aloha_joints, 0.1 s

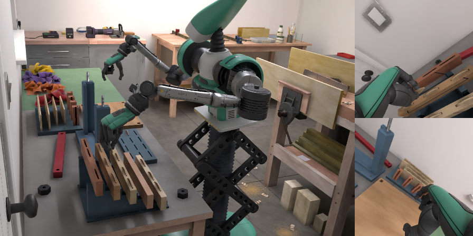R joints -1 54 39 122 64 -93 6, 412 -439 219, -1 1 -100, 100 2 -1, 44, tips 15 7 121, 15 88 122, 6 43 74, -10 41 66, -21 39 59. L joints 103 73 -93 103 68 -58 39, 582 341 217, 9 0 -100, -100 -3 -9, 0, tips 13 -40 124, 23 -53 125, 1 -53 124, -10 -43 56, -22 -42 51. Torso joints 239. Base. Camera 794 1398 737, -36 -86 -36, -93 36 6
[1.800, 1.266, -1.616, 1.791, 1.178, -1.004, 0.681, 0.00, 0.013, -0.040, 0.124, 0.023, -0.053, 0.125, 0.001, -0.053, 0.124, -0.010, -0.043, 0.056, -0.022, -0.042, 0.051, -0.017, 0.936, 0.673, 2.122, 1.114, -1.620, 0.097, 0.46, 0.015, 0.007, 0.121, 0.015, 0.088, 0.122, 0.006, 0.043, 0.074, -0.010, 0.041, 0.066, -0.021, 0.039, 0.059, 0.239, 0.000, 0.000, 0.000]

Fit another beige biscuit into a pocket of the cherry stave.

[1.798, 1.232, -1.615, 1.582, 1.289, -0.942, 0.476, 0.00, 0.018, -0.071, 0.109, 0.020, -0.037, 0.118, 0.005, -0.040, 0.117, -0.010, -0.043, 0.056, -0.022, -0.042, 0.051, -0.024, 0.929, 0.667, 2.121, 1.106, -1.613, 0.093, 0.45, 0.015, 0.007, 0.121, 0.015, 0.088, 0.122, 0.006, 0.043, 0.074, -0.010, 0.041, 0.065, -0.021, 0.039, 0.058, 0.242, 0.000, 0.000, 0.000]
